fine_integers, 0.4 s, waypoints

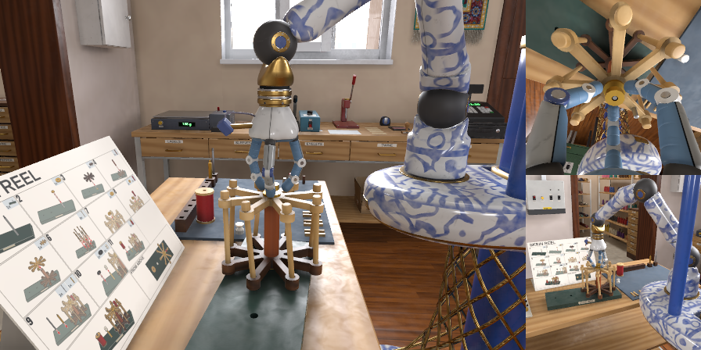R 448 253 194, 0 -1 -100, -12 -99 1, 35, tips 0 -25 146, 23 12 147, -22 12 146. Base. Camera 419 904 405, 7 -96 -28, -100 -7 0
44759,25319,19427,31290,-1876,44,3456,0,-2505,14624,2254,1235,14665,-2176,1250,14620,0,0,0

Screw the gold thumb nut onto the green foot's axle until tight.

44821,25350,19466,28708,12600,92,3441,0,-2523,14612,2146,1229,14653,-2273,1330,14589,-14,-12,-1
